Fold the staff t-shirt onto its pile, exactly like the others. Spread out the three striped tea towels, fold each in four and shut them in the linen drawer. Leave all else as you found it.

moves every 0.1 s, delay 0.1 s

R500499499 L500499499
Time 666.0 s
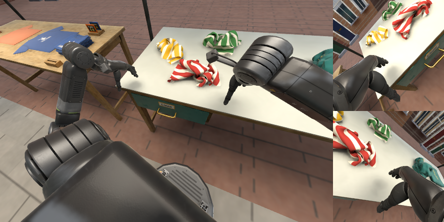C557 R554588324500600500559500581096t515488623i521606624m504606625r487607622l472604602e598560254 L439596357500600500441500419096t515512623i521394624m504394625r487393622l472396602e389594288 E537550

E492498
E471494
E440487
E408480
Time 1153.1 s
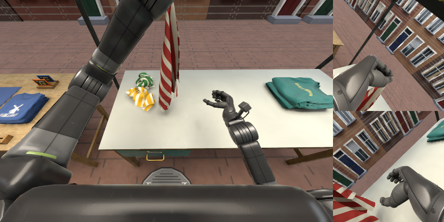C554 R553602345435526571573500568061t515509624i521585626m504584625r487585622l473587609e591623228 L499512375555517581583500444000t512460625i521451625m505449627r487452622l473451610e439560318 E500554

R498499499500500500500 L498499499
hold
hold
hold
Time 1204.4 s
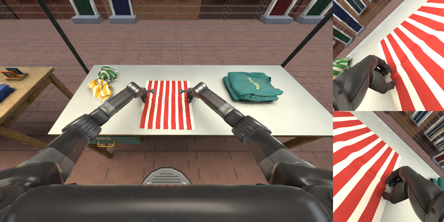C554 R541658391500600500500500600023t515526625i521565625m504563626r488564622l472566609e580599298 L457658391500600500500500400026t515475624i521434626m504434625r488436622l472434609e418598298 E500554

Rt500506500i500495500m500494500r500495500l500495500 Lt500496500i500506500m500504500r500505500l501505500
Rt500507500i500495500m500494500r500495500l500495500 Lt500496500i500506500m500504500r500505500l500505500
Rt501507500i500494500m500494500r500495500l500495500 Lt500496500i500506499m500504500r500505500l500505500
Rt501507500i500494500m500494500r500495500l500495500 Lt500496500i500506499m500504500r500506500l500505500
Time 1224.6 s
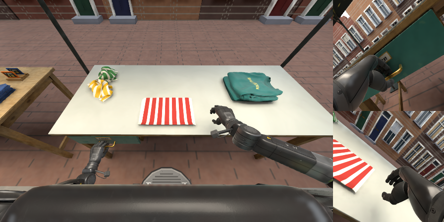C554 R563629334497590543492457590031t515524624i521569625m504570625r488570622l473572610e630581246 L395692313500574567500567426013t515469624i521441626m504440626r487442622l472438609e380604235 E500554

Lt500496500i500506500m500505500r500506500l500505500
Lt500501500i500506500m500506500r501500500l500505500
Lt500501500i500501499m500506500r500499499l500505500
Lt500492498i499505498m500501499r500503499l501506500
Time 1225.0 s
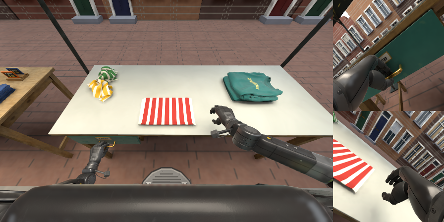C554 R563629334496590543492457590031t515524624i521569625m504570625r488570622l473572610e630581246 L395692313500574567500567426007t515468625i521446627m504446626r488444622l472444609e380604235 E500554

Lt502479493i499511495m500503497r500503499
Lt503471488i499517493m500507495r501504499
Lt504470487i499518492m500509495r501506498
L501499500t503471487i496519491l500502500
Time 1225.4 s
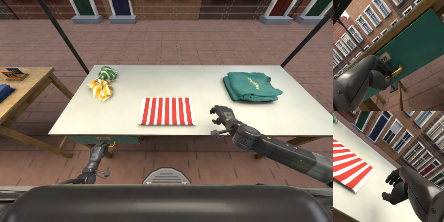C554 R563629334497590542492457590031t515524624i521569625m504570625r488570622l473572610e630581246 L395693313500574567500567426002t515464624i523448626m504447625r488445622l473449609e381604235 E500554

Li497518492l500501499
Lr501506498l501502499
Li499516493m501506497
L500498499
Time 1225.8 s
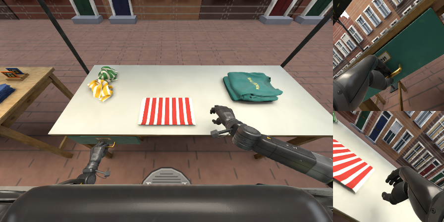C554 R563629334497590542492457590031t515524624i521569625m504570625r488570622l473572610e630581246 L395693313500574567499567426000t515464624i519449625m503448624r488447622l472449609e381604235 E500554

L500498495
L500498490
L500497485499500499500i503517492
L500497482
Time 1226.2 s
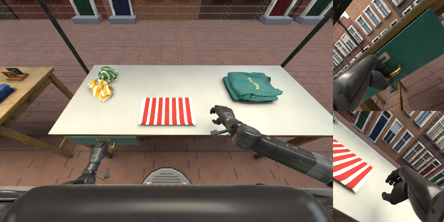C554 R563629334497590542492457590031t515524624i521569625m504570625r488570622l473572610e630581246 L396693310500575566499566425000t515463624i517449625m504448624r488447622l472449609e380603233 E500554

L500497481499499499500m501505498r501506497
L500498481
L500497481499500499500
L500497480
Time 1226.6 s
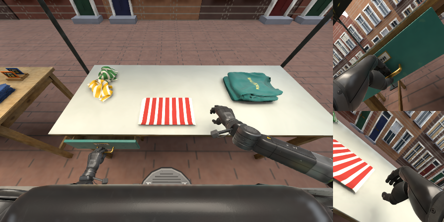C554 R563629334497590542492457590031t515524624i521569625m504570625r488570622l473572610e630581246 L395693303500575566500566425000t515464624i519449625m504448625r488447622l473449609e379602231 E500554

L500497480499500500500
L500497481
L500497481499499499500t502471487i501516493m500503498l500502500
L500497481
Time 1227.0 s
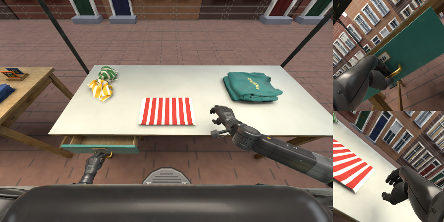C554 R563629334497590542492457590031t515524624i521569625m504570625r488570622l473572610e630581246 L396693295500576564499564424000t515464624i519449625m504449625r488447622l473449609e378600228 E500554

L500497481499500499500
L500498481499500500500i503517492l500503499
L500497480
L500497480499499499500
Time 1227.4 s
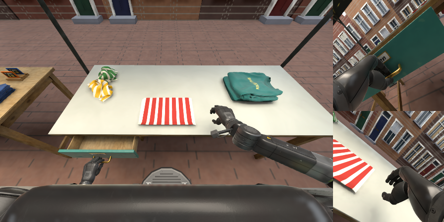C554 R563629334497590542492457590031t515524624i521569625m504570625r488570622l473572610e630581246 L396693287500577563499563423000t515464624i518449625m504448624r488447622l472450609e377598225 E500554

L500497480
L500497481499500499500i501515493m500502499
L500498481498500499500
L500497481
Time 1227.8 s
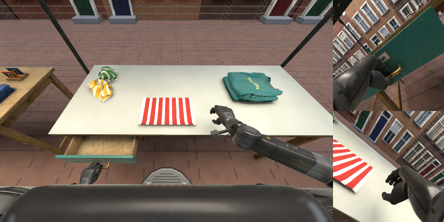C554 R563629334497590543492457590031t515524624i521569625m504570625r488570622l473572610e630581246 L396693280500578562499562422000t515464624i517449625m504448624r488447622l472450609e377597223 E500554

L500497480499499499500i502517492
L500497481499499499500
L500498481i501516493
L500497481499500499500i497511495m500502500
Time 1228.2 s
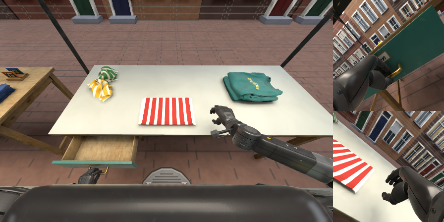C554 R563629334497590543492457590031t515524624i521569625m504570625r488570622l473572610e630581246 L396693272500579561499561421000t515464624i523450625m504448625r488447622l473449609e377596220 E500554

L500497480
L500497480499500499500i500515493
L500497481499499499500
L500497482498499499500i499514494l501504499
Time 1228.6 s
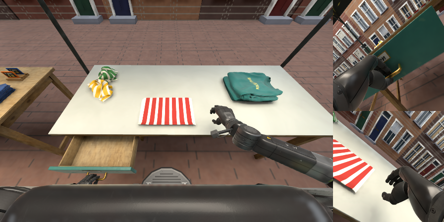C554 R563629334497590543492457590031t515524624i521569625m504570625r488570622l473572610e630581246 L396693264500580560499560420000t515464624i521449625m504448625r488447622l472449610e377595218 E500554

L500497485m500501499
L500497488r500506497
Lt503471487i501516493
hold
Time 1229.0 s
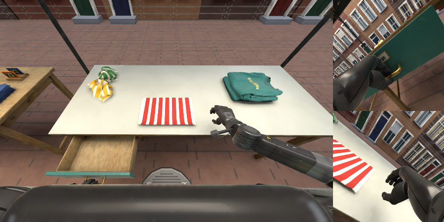C554 R563629334497590543492457590031t515524624i521569625m504570625r488570622l473572610e630581246 L396693259500581559499559419000t514464624i517449625m504448625r487447622l471450610e377595216 E500554

Li502517492l502503498
hold
hold
L500497496i500514494
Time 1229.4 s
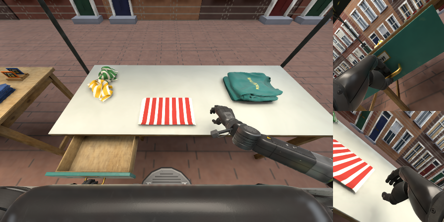C554 R563629334497590543492457590031t515524624i521569625m504570625r488570622l473572610e630581246 L396693259500581559499559419000t515464624i520450625m504448625r487448621l472450609e377595216 E500554

L500497491
L500497488499499500500
L500497489i502517492m501500500
L500497489
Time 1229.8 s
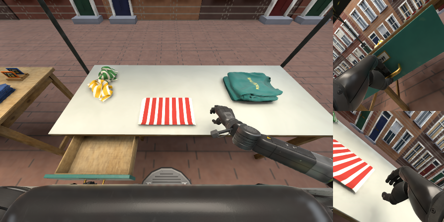C554 R563629334497590543492457590031t515524624i521569625m504570625r488570622l473572610e630581246 L396693255500581558499558419000t514464624i517449625m504448625r487447621l472449609e378595215 E500554

L500497489499500499500
L500497489t502471487i499511495m499501500
L501497489t501471487i498510496m500506496r501505498l500503499
L501497489499499499500
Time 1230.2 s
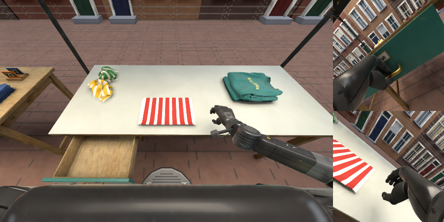C554 R563629334497590542492457590031t515524624i521569625m504570625r488570622l473572610e630581246 L395693251500582558499558418000t515464624i521449625m504448625r487447621l473450609e378594214 E500554

L501497488i499512495m500505497
L500497489499499499500i499513494m500504498l500504499
L500497489
L500497489499500500500
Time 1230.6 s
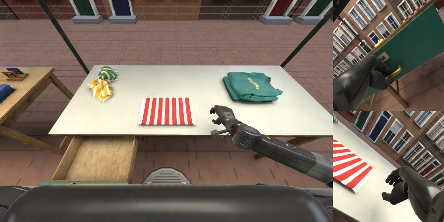C554 R563629334497590543492457590031t515524624i521569625m504570625r488570622l473572610e630581246 L395693247500582557499557418000t515464624i520449625m504449624r487447622l472449610e378594212 E500554

L500497489
L500497493499499499500i500514494r501506497
hold
Li501515493
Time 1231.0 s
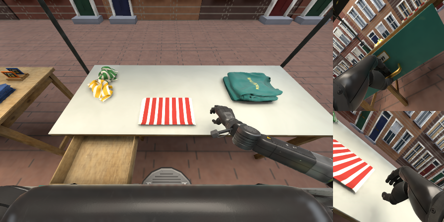C554 R563629335497590543492457590031t515524624i521569625m504570625r488570622l473572610e630581246 L396693244499583556499556417000t514464624i517449625m504449624r487448621l471450610e379594211 E500554

Li502517492
Li501515493
L500497498i499509496
L500497494i497505498m500503498l501503498
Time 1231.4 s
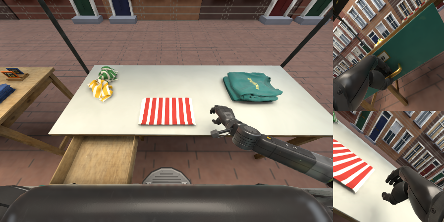C554 R563629335497590543492457590031t515524624i521569625m504570625r488570622l473572610e630582246 L395693244499583556499556417000t515464624i526451625m504449624r487448621l472450609e379594211 E500554

L500497490499500499500
L500497489i497509496l502504498
L500497489499499499500i498511495
L500497489i498511495
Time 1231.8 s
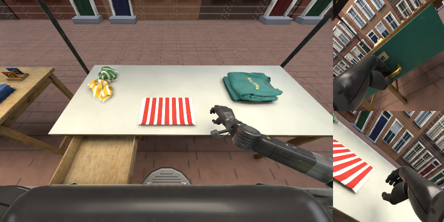C554 R563629334497590543492457590031t515524624i521569625m504570625r488570622l473572610e630581246 L396693240500583555499555417000t514464624i522449625m504449624r487448621l471449609e379594210 E500554

L500497489499499499500
L500497489i498510496l503505498
L500497489499499499500
L500497489
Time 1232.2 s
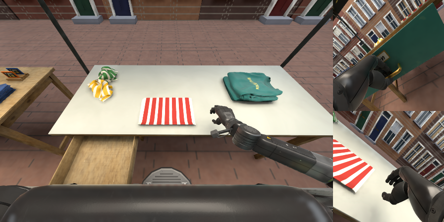C554 R563629335497590542492457590031t515524624i521569625m504570625r488570622l473572610e630581246 L396693236500584555499555416000t514464624i522449625m504449624r487448621l471449609e380594209 E500554

L500497489499499499500
L500497489498500499500l504505498
L500497491t503471487
L500497495
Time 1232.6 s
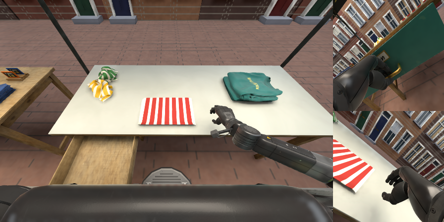C554 R563629335497590543492457590031t515524624i521569625m504570625r488570622l473572610e630582246 L396693232500585553499553415000t514464624i523449625m504449624r487448621l472450609e380594207 E500554

hold
hold
L500497498m501503498
L500497496499499499500i497511495
L500497494
